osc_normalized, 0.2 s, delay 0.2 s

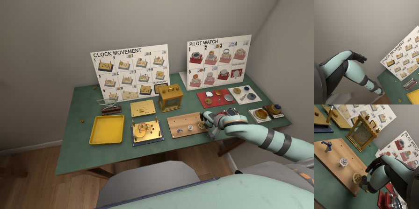R 318 -311 70, 7 1 -100, 99 9 7, 6, tips 15 26 90, 15 53 92, 5 36 62. L 536 193 565, 0 0 -100, -100 0 0, 81, tips 13 10 103, 18 -89 104, 3 -90 105. Base. Head -12 53. Camera 74 -16 651, 57 -12 -81, -21 -98 0

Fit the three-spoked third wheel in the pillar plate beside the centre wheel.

[0.000, -0.001, -0.062, 0.000, 0.000, 0.000, 0.87, 0.000, 0.000, 0.000, 0.000, 0.000, 0.000, 0.000, 0.000, 0.000, 0.000, 0.000, 0.000, 0.000, 0.000, 0.000, -1.00, 0.000, 0.000, 0.000, 0.000, 0.000, 0.000, 0.000, 0.000, 0.000, 0.000, 0.000, 0.000, 0.000, 0.000]
